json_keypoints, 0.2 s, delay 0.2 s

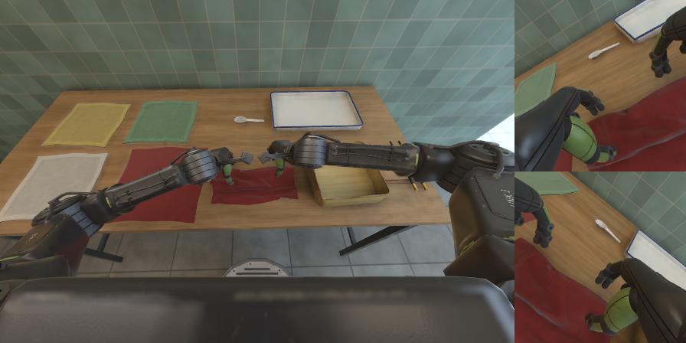R 453 -58 61, -2 14 -99, 98 21 1, 52, tips 15 13 124, 24 80 125, 7 80 125, -10 40 66, -22 39 60. L 431 89 57, 2 -17 -99, -99 -12 0, 60, tips 15 -9 125, 24 -84 125, 6 -85 126, -10 -40 66, -22 -39 60. Base. Head 0 57. Camera 93 0 586, 54 0 -84, 0 -100 0
{"right": {"points": [455.1, -75.1, 180.1, 417.7, -66.1, 60.9, 488.2, -50.8, 61.8], "thumb": [14.6, 13.2, 124.4], "index": [23.7, 80.4, 125.3], "middle": [6.6, 80.1, 125.5], "ring": [-9.8, 40.0, 66.3], "little": [-21.7, 39.1, 59.8]}, "left": {"points": [428.5, 109.1, 175.6, 390.9, 84.1, 57.4, 470.8, 93.6, 57.4], "thumb": [14.9, -9.1, 124.5], "index": [23.7, -84.4, 125.3], "middle": [6.2, -84.6, 125.6], "ring": [-10.0, -40.1, 66.0], "little": [-21.7, -39.0, 59.6]}, "base": [0.0, 0.0, 0.000], "head": [-0.002, 0.999]}

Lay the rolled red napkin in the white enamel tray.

{"right": {"points": [455.1, -76.2, 172.9, 415.6, -67.7, 53.6, 490.4, -51.5, 54.5], "thumb": [14.6, 11.2, 124.4], "index": [23.7, 82.4, 125.3], "middle": [6.6, 83.1, 125.5], "ring": [-10.5, 40.0, 66.3], "little": [-21.6, 39.4, 59.1]}, "left": {"points": [427.6, 109.0, 169.5, 387.2, 83.8, 51.2, 472.9, 94.0, 51.3], "thumb": [14.9, -6.1, 124.5], "index": [23.7, -87.4, 125.3], "middle": [6.2, -87.6, 125.6], "ring": [-10.3, -40.2, 65.8], "little": [-21.4, -39.4, 59.4]}, "base": [-0.1, 0.0, 0.000]}
